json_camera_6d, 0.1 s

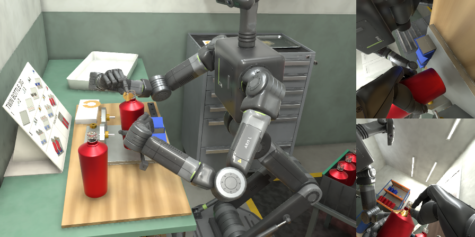R -187 -98 1269, 52 66 -54, 22 -72 -66, 0, tips 15 39 123, 17 52 125, 6 44 68, -10 41 60, -21 40 55. L -165 36 1296, -64 -5 77, -75 25 -61, 69, tips 16 -2 126, 22 -86 126, 5 -86 126, -12 -86 122, -27 -101 104. Base. Camera 762, 5 -89 -46
{"right": {"position": [-0.187, -0.098, 1.269], "rotation": [0.828, -0.221, 0.515, 0.220, -0.716, -0.662], "gripper": 0.000, "thumb": [0.015, 0.039, 0.123], "index": [0.017, 0.052, 0.125], "middle": [0.006, 0.044, 0.068], "ring": [-0.010, 0.041, 0.060], "little": [-0.021, 0.040, 0.055]}, "left": {"position": [-0.165, 0.036, 1.296], "rotation": [0.163, 0.966, 0.202, -0.753, 0.254, -0.607], "gripper": 0.069, "thumb": [0.016, -0.002, 0.126], "index": [0.022, -0.086, 0.126], "middle": [0.005, -0.086, 0.126], "ring": [-0.012, -0.086, 0.122], "little": [-0.027, -0.101, 0.104]}, "base": [0.000, 0.000, 0.000]}

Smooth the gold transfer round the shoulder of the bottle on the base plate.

{"right": {"position": [-0.187, -0.099, 1.271], "rotation": [0.828, -0.221, 0.515, 0.220, -0.716, -0.662], "gripper": 0.000, "thumb": [0.015, 0.040, 0.123], "index": [0.017, 0.052, 0.124], "middle": [0.006, 0.044, 0.069], "ring": [-0.010, 0.041, 0.060], "little": [-0.021, 0.040, 0.055]}, "left": {"position": [-0.165, 0.035, 1.295], "rotation": [0.163, 0.966, 0.202, -0.753, 0.254, -0.607], "gripper": 0.055, "thumb": [0.016, -0.054, 0.117], "index": [0.020, -0.057, 0.122], "middle": [0.005, -0.070, 0.123], "ring": [-0.011, -0.079, 0.122], "little": [-0.027, -0.100, 0.105]}, "base": [0.000, 0.000, 0.000]}
